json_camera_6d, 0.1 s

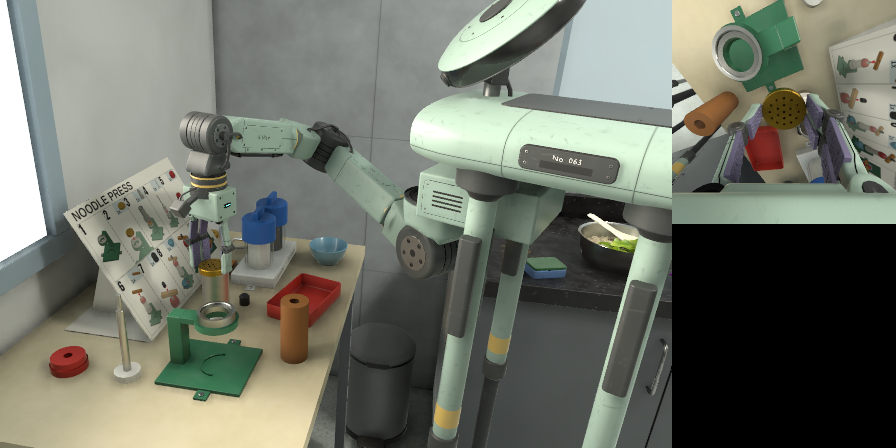R -235 68 1029, -4 93 38, -85 -23 48, 55. Base. Camera 644, 4 -93 -37
{"arm": {"position": [-0.235, 0.068, 1.029], "rotation": [-0.531, 0.300, -0.793, -0.847, -0.232, 0.479], "gripper": 0.055}, "base": [0.000, 0.000, 0.000]}

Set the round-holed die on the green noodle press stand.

{"arm": {"position": [-0.222, 0.099, 0.984], "rotation": [-0.375, 0.336, -0.864, -0.926, -0.177, 0.333], "gripper": 0.046}, "base": [0.000, 0.000, 0.000]}
